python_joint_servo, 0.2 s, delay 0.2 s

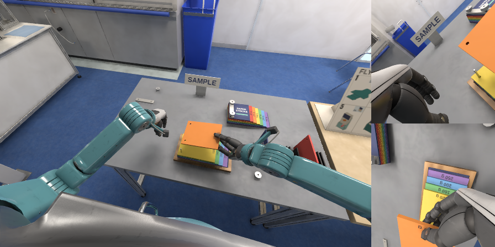R joints 42 43 -76 115 -149 41 21, 432 -33 146, 56 82 -10, -2 -11 -99, 0, tips 17 39 124, 25 52 124, 5 55 125. L joints 16 27 -28 116 10 -82 35, 447 196 110, 0 0 -100, -100 1 0, 29, tips 15 -25 125, 21 -69 125, 4 -69 126. Torso joints 437. Base. Camera 105 16 636, 60 13 -79, 21 -98 0
right.servo_j([0.741, 0.745, -1.319, 2.016, -2.598, 0.721, 0.368])
right.gripper.move(0.000)
right.move_thumb(0.017, 0.039, 0.124)
right.move_index(0.025, 0.052, 0.124)
right.move_middle(0.005, 0.055, 0.125)
left.servo_j([0.274, 0.472, -0.491, 2.020, 0.181, -1.424, 0.613])
left.gripper.move(0.029)
left.move_thumb(0.015, -0.025, 0.125)
left.move_index(0.021, -0.069, 0.125)
left.move_middle(0.004, -0.069, 0.126)
torso.move(0.437)
base.move(0.000, 0.000, 0.000)

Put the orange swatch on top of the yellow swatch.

right.servo_j([0.712, 0.675, -1.338, 1.938, -2.657, 0.704, 0.344])
right.move_thumb(0.021, 0.065, 0.112)
right.move_index(0.020, 0.037, 0.117)
right.move_middle(0.005, 0.045, 0.120)
left.servo_j([0.273, 0.472, -0.490, 2.020, 0.182, -1.423, 0.613])
left.move_thumb(0.015, -0.024, 0.124)
